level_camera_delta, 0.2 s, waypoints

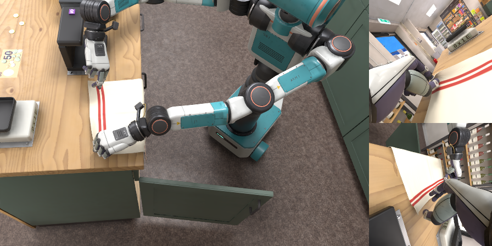R -241 853 651, -44 89 -15, 50 11 -86, 40, tips 15 30 122, 21 89 123, 5 80 123, -9 29 92, -21 31 87. L -193 890 388, -50 84 -21, 77 54 33, 0, tips 28 -45 119, 21 -56 121, 5 -29 74, -8 -26 70, -18 -29 63. Camera 1769, 8 87 49, 100 -9 0

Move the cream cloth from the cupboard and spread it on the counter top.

R499486501500500500503t501500500i500501500m500507500r501499500l499500500 L500500500t498494498i499508497m500500500r500500499l501500502
